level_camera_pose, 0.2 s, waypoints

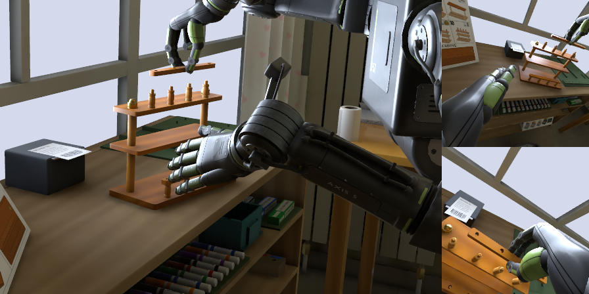R -61 217 1437, -3 100 4, -80 -5 59, 12, tips 14 34 124, 23 60 125, 6 60 125, -10 42 56, -22 42 51. L 49 312 1043, 35 58 74, 92 -7 -38, 30, tips 56 -104 74, 27 -144 96, 4 -153 102, -18 -145 97, -40 -123 85. Base. Camera 469, 2 26 97, 100 -6 0
R485554609497600504420495559012t500500500i500500500m500500500r500500500l500500500 L512578511535558574592493462030t500500500i500500500m500500500r500500500l500500500 B500500500

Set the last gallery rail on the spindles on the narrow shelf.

R484558602497600504420495560000t501511497i499495499m500494498 L512578511535558574592493461030t500500501i500499499r500499500l500500499
